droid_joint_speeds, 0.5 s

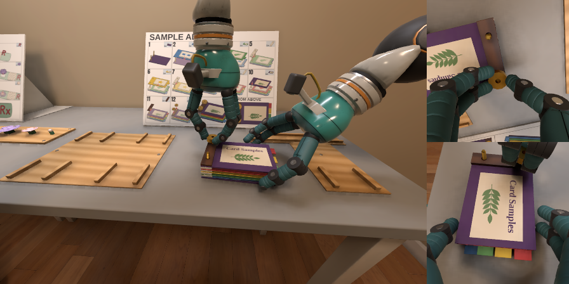R joints 65 72 -69 117 -80 37 -130, 417 -104 26, 11 67 -73, 99 -8 7, 100, tips 0 -59 146, 12 57 147, -12 57 147. L joints 92 28 -71 86 84 -90 -41, 461 -17 55, 0 1 -100, 44 90 1, 14, tips 0 18 145, 12 -12 146, -12 -14 146. Torso joints 472. Base. Head -3 30. Camera 198 -5 189, 87 -4 -50, -5 -100 0

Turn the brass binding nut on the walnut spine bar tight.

[0.00, 0.00, 0.00, 0.00, 0.00, 0.00, 0.00, 0.21, 0.000, 0.000, 0.000, 0.000, 0.000, 0.000, 0.000, 0.000, 0.000, 0.02, 0.01, -0.04, 0.00, 0.04, 0.03, -0.74, 1.00, 0.000, 0.000, 0.000, 0.000, 0.000, 0.000, 0.000, 0.000, 0.000, 0.000, 0.000, 0.000, 0.000, 0.00, 0.00]
